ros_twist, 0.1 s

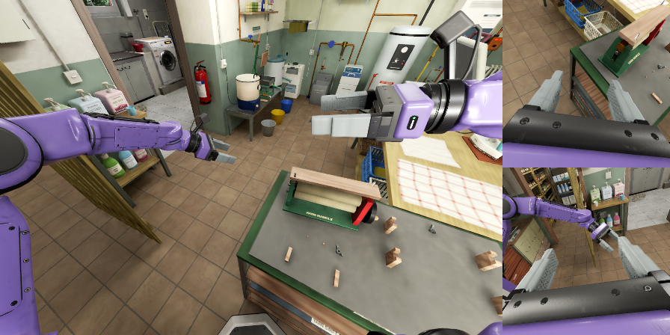R 401 -149 1368, 46 85 -25, 87 -48 -5, 94. L 624 49 1109, 25 -79 -57, -95 -30 0, 70. Base. Camera 133 -5 1501, 72 -4 -69, -6 -100 0

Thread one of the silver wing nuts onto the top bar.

right_twist: {linear: {x: -0.005, y: -0.092, z: -0.078}, angular: {x: -0.18, y: 0.01, z: 0.00}}
right_gripper: {position: 0.062}
left_twist: {linear: {x: 0.000, y: 0.000, z: 0.000}, angular: {x: 0.00, y: 0.00, z: 0.00}}
left_gripper: {position: 0.070}
cmd_vel: {linear: {x: 0.000, y: 0.000}, angular: {z: 0.00}}
